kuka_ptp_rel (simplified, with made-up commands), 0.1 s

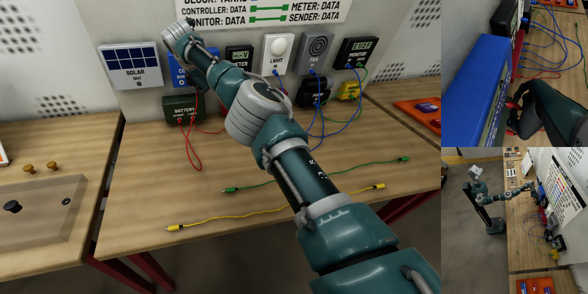R joints 92 -1 -70 25 48 -90 134, 795 -67 175, 50 30 -81, -11 -91 -41, 2, tips 18 34 106, 21 57 108, 7 45 63, -10 44 55, -22 42 51. Torso joints 658. Base. Head -12 45. Camera 134 -18 522, 69 -15 -71, -21 -98 0

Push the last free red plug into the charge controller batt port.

PTP_REL {A1 0.35, A2 -0.28, A3 0.11, A4 -0.87, A5 0.02, A6 0.13, A7 -0.53}
GRIP(0.0)
SET_index({index_x 0.0, index_y 1.0, index_z 1.0})
